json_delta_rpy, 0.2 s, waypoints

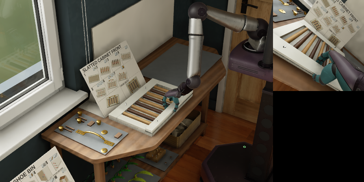R 359 365 43, 2 0 -100, 100 -1 2, 37, tips 14 20 125, 23 73 126, 6 72 125, -10 43 56, -22 42 51. Base. Camera -543 1997 1382, 48 -69 -55, -83 -56 -1

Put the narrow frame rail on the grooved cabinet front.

{"arm": {"position": {"x": -0.9, "y": -0.2, "z": 1.1}, "rotation": {"roll": 0.0, "pitch": 0.3, "yaw": -0.1}, "grip": 0.49, "thumb": {"thumb_x": 0.0, "thumb_y": -6.0, "thumb_z": 0.0}, "index": {"index_x": 0.0, "index_y": 6.0, "index_z": 0.0}, "middle": {"middle_x": 0.0, "middle_y": 7.0, "middle_z": 1.0}, "ring": {"ring_x": 0.0, "ring_y": -1.0, "ring_z": 2.0}, "little": {"little_x": 0.0, "little_y": -1.0, "little_z": 1.0}}}
